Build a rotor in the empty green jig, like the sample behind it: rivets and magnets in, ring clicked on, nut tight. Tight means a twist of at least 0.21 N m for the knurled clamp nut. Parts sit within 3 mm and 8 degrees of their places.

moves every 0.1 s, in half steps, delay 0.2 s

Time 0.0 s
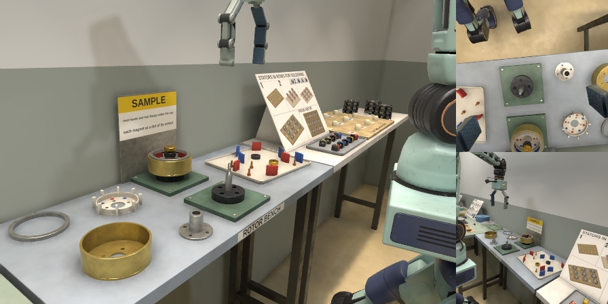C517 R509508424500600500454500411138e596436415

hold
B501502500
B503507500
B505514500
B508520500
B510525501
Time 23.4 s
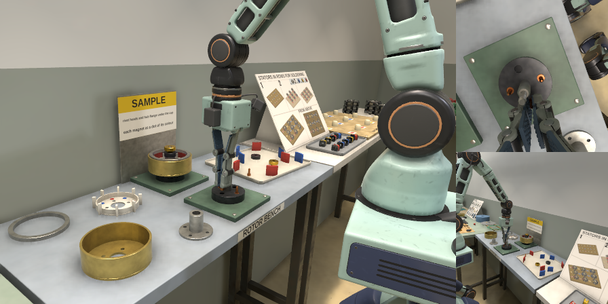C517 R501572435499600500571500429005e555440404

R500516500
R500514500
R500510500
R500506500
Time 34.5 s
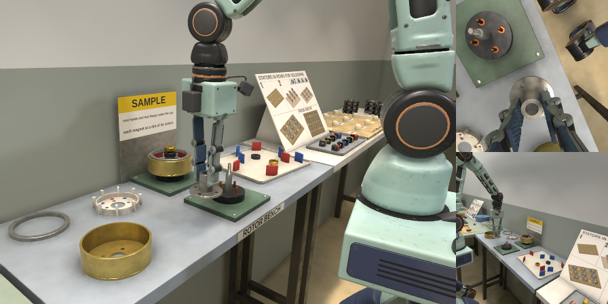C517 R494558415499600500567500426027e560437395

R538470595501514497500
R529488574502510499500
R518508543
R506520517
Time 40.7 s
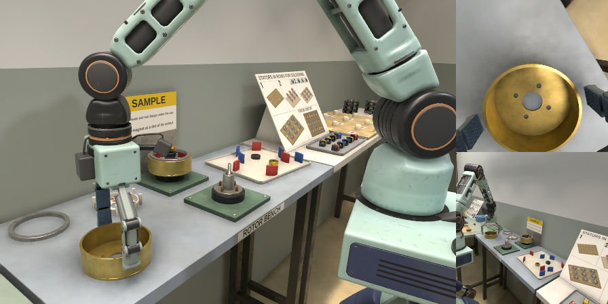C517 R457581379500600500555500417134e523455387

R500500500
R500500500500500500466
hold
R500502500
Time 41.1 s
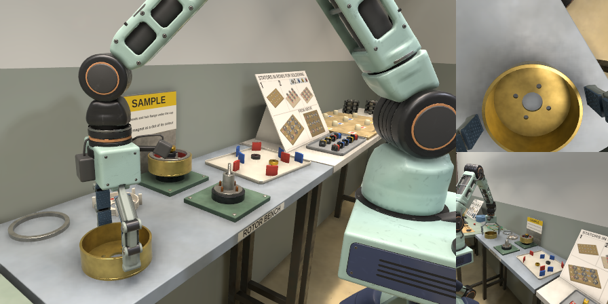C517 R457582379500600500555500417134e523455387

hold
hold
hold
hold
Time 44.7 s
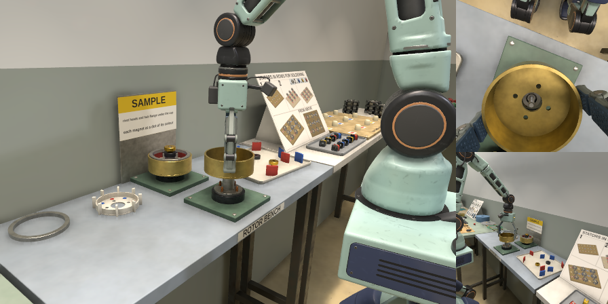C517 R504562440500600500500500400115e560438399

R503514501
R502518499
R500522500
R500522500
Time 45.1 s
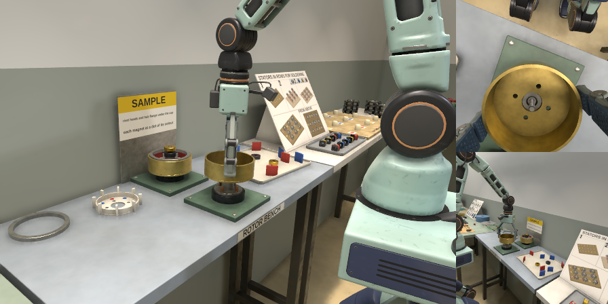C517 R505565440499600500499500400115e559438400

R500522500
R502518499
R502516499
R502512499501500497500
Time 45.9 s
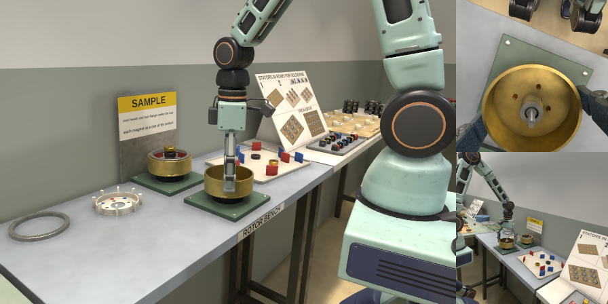C517 R504573440500600500500500400115e553440403

R500500500500500500514
R500500500500500500513
hold
hold
R502492499
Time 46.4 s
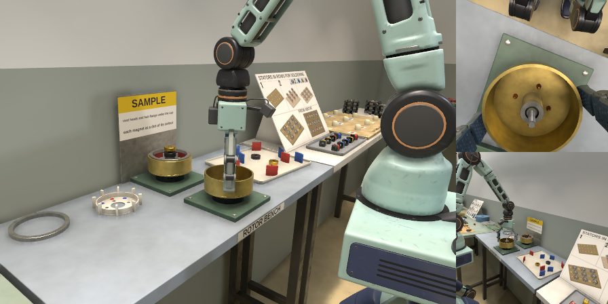C517 R504573440500600500500500400126e553440403

R502478499
R494458499500502500460
R483434497500502500460
R460430493500504500460
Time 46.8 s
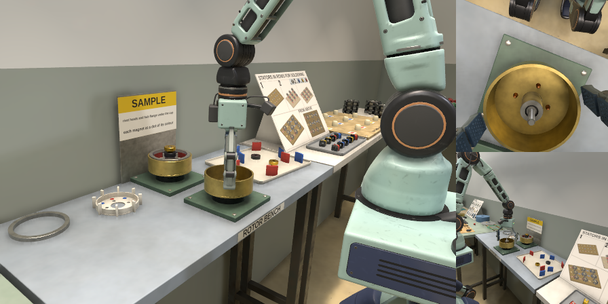C517 R505571440500600500500500400129e554440402

R428448485500504500460
R400472479499506498460
R387498476499508498466
R381516475500506500500
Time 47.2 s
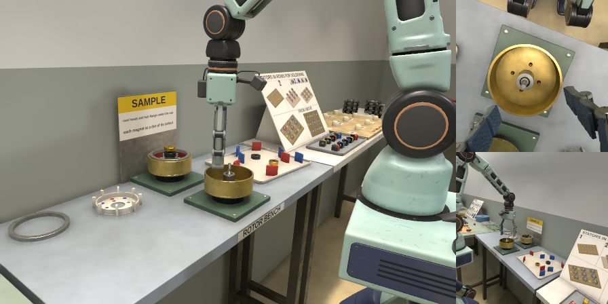C517 R496557438499600500497500400084e557438399

R382528477499506503500e408540502
R384534476499508503500
R385540477501508502500
R393544479501506502500
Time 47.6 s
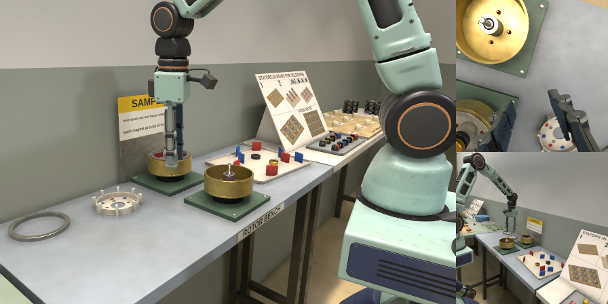C517 R470559434501600500492500400050e538446401

R407546482499504503500
R431544485
R464538492
R487524499
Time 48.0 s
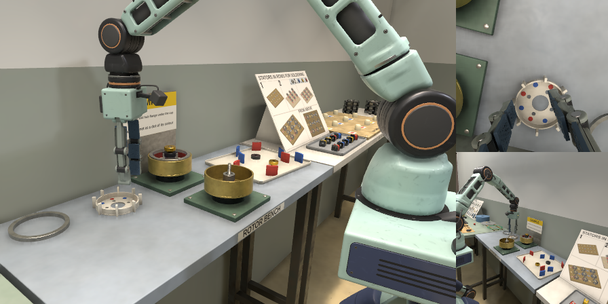C517 R447568430501600499487499401050e519459402

R497510502
R500502500501502502500
R500500500
hold
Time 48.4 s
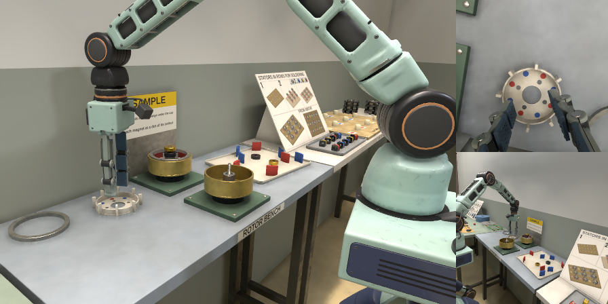C517 R442574429500600499487499401050e515463403

R499506503
R498518501
R500530500
R500536500
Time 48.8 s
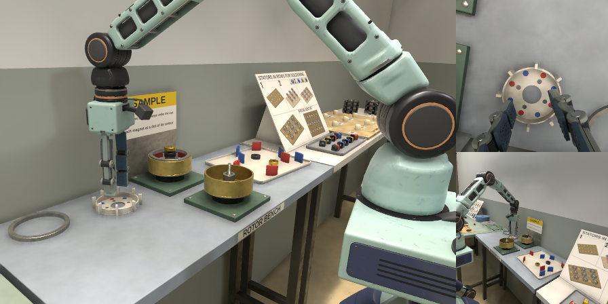C517 R442574429500600500486500401050e515463402

R500534500
R500524500
R500512500500500500518
hold
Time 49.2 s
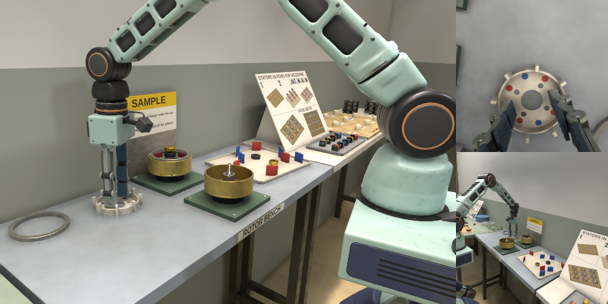C517 R442581429500600500486500401050e512466403

hold
hold
hold
R500500500
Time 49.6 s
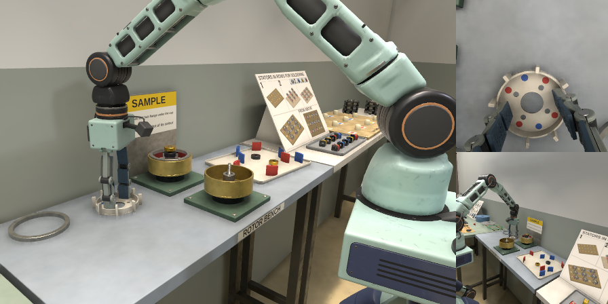C517 R442583429500600499486499401066e512467403

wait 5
R503486501
R508468502500498500500
R530444506500494500500
R555430512500492500500
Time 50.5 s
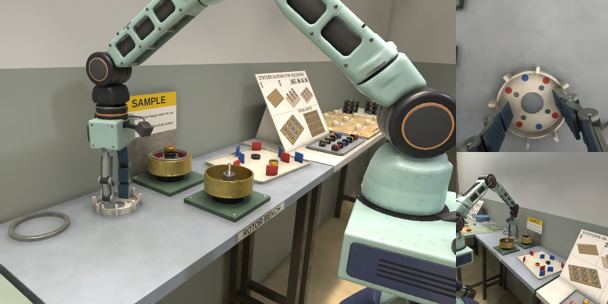C517 R442582429500600499486499401066e512466403

R580428517500490500500
R599434519500488500500
R610438522499486498500
R611446523499484498500
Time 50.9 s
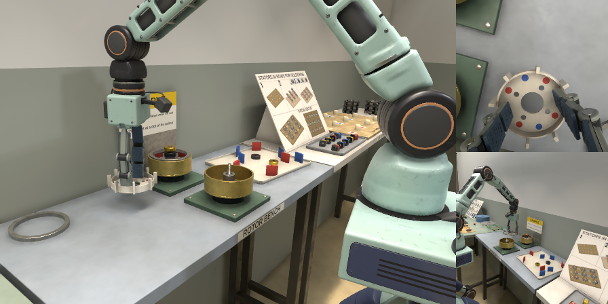C517 R456567431499600500493500400066e530451402

R612452525499484498500
R616458524501484497500
R615472523501486497500
R610488522499488496500
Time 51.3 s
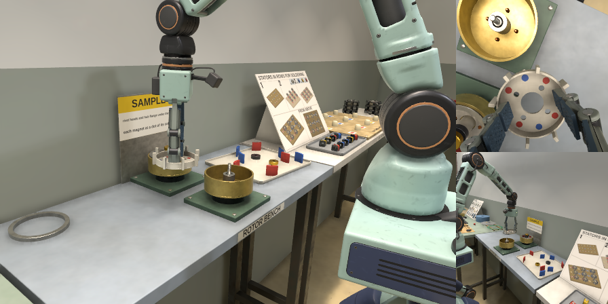C517 R478556435498600500503500400066e546442401

R589516519499490496500
R558542512499494498500
R529548507
R511538502501498497500
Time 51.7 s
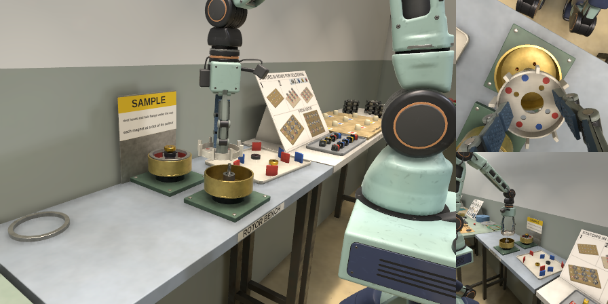C517 R501554439499600500513500401066e562437398

R503520501
R500506500
hold
hold
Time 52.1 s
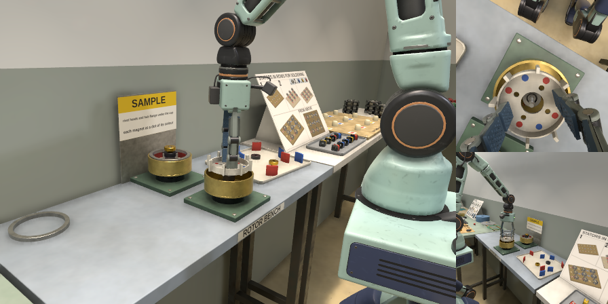C517 R504562440500600500515500401066e560438399

R500508500
R502514499
R502518499
R500518500
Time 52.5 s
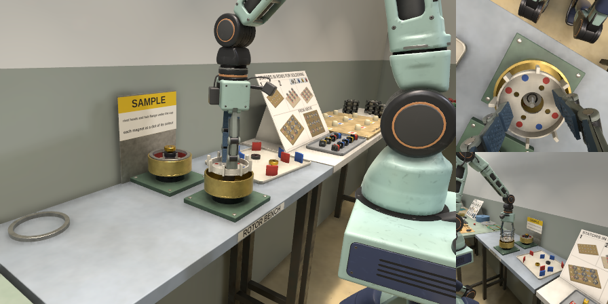C517 R504562440500600500514500401066e560438399

R500522500
R500526500
R502526499
R500524500
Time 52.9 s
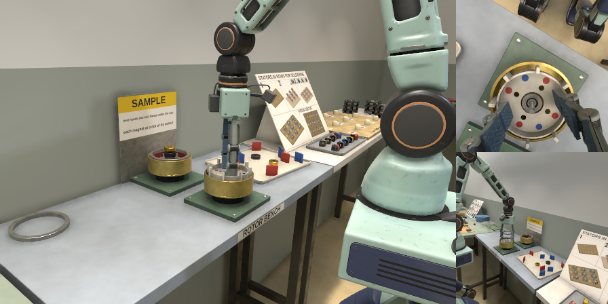C517 R504567440500600500514500401066e557439401

R500522500
R500516500
R500508500
hold
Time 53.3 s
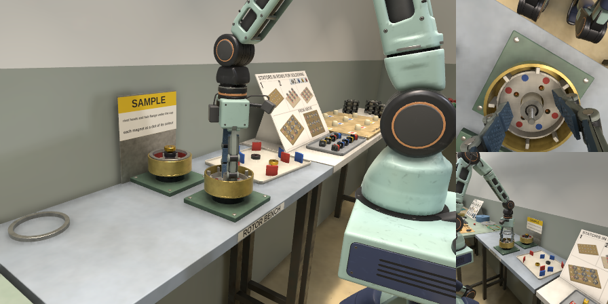C517 R504572440500600500514500401066e553440403

R500500500
hold
R500500500500500500490
hold
hold
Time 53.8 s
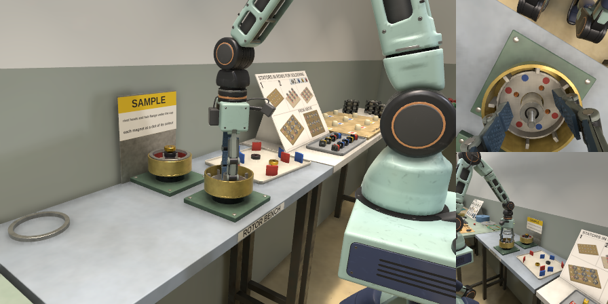C517 R505573440500600500514500401066e553440403

hold
R500500500
R500488500
R500470500
